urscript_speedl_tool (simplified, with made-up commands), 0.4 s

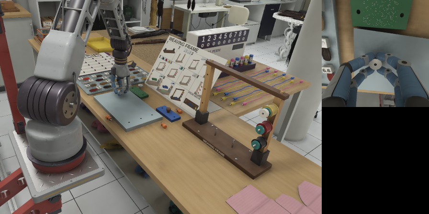R -152 604 1155, 0 100 0, 72 0 -70, 2, tips 18 -9 146, 18 9 145, -18 10 146, -18 -10 146. Base. Camera 648, 4 51 86, 100 -8 0

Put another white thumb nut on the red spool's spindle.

speedl(in_tool([0.010, 0.075, -0.090, 0.02, 0.18, -0.51]), a=5)
rq_move(255)
set_thumb([0.000, 0.000, 0.000])
set_index([0.000, 0.000, 0.000])
set_middle([0.000, 0.000, 0.000])
set_ring([0.000, 0.000, 0.000])
set_base([0.000, 0.000, 0.000])
